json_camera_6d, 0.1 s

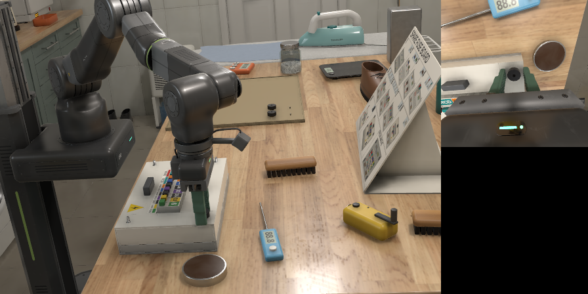R -33 122 1089, 9 92 39, -10 39 -91, 35. Base. Camera 1460, -10 -92 -38
{"arm": {"position": [-0.033, 0.122, 1.089], "rotation": [0.990, -0.048, -0.129, -0.100, 0.394, -0.914], "gripper": 0.035}, "base": [0.000, 0.000, 0.000]}

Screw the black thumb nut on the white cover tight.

{"arm": {"position": [-0.034, 0.122, 1.090], "rotation": [0.931, -0.220, 0.292, 0.352, 0.325, -0.878], "gripper": 0.035}, "base": [0.000, 0.000, 0.000]}
